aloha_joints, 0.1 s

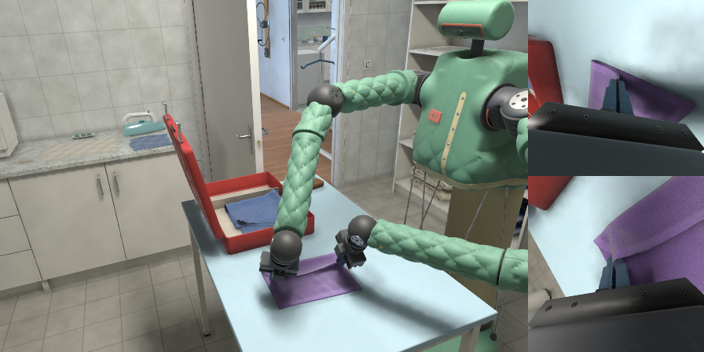R joints 98 -15 -146 57 -61 76 174, 872 112 31, -1 -51 -86, -91 36 -20, 3. L joints 53 53 -74 115 81 -60 51, 646 136 35, 0 -51 -86, 7 86 -51, 2. Torso joints 724. Base. Camera 1218 1010 808, -31 -86 -41, -93 36 -4
[0.922, 0.924, -1.288, 2.015, 1.410, -1.048, 0.891, 0.02, 1.712, -0.268, -2.556, 0.994, -1.073, 1.323, 3.036, 0.03, 0.724, 0.000, 0.000, 0.000]

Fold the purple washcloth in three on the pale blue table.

[0.911, 0.927, -1.287, 2.010, 1.414, -1.031, 0.874, 0.00, 1.698, -0.275, -2.557, 0.979, -1.089, 1.340, 3.042, 0.00, 0.728, 0.000, 0.000, 0.000]
